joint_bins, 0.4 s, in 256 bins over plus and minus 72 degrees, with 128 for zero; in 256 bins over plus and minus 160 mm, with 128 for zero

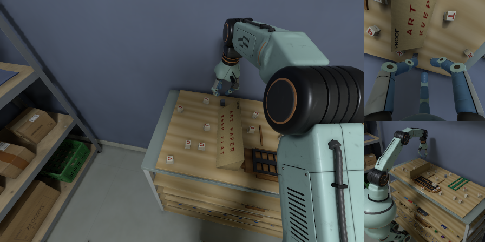R joints -15 40 56 -3 71 -63, 619 166 1011, 9 1 -100, 19 98 3, 31, tips 0 -23 146, 20 12 147, -20 12 147. Torso joints 248. Base. Camera 48 225 1489, 61 12 -78, 20 -98 0

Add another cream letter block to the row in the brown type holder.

123 150 98 127 135 123 55 128 128 128 128 128 128 128 128 128 128 128 128 128
